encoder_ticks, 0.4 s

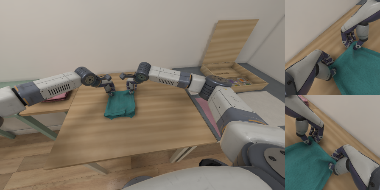R joints 72 38 -76 96 58 -65 56, 611 -96 18, -12 20 -97, 99 14 -9, 5, tips 17 41 122, 21 62 125, 4 60 125, -12 57 122, -28 58 109. L joints 89 26 -100 81 84 -46 34, 631 19 18, -18 -14 -97, -87 48 9, 5, tips 17 -41 121, 21 -61 125, 4 -61 125, -12 -58 122, -27 -59 109. Torso joints 581. Base. Head -18 46. Camera 125 -25 494, 66 -22 -72, -31 -95 0
2866,2478,1178,3137,2712,1314,2680,5,17,41,122,21,62,125,4,60,125,-12,57,122,-28,58,109,3064,2339,905,2965,3006,1520,2437,5,17,-41,121,21,-61,125,4,-61,125,-12,-58,122,-27,-59,109,581,0,0,2048,1843,2571

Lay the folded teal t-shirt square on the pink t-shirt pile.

2875,2480,1184,3146,2723,1296,2681,0,17,52,118,20,50,122,4,55,123,-12,55,122,-28,57,109,3075,2343,911,2973,3011,1504,2439,0,16,-49,118,20,-52,122,4,-57,123,-12,-56,122,-27,-58,109,581,0,0,2048,1845,2572
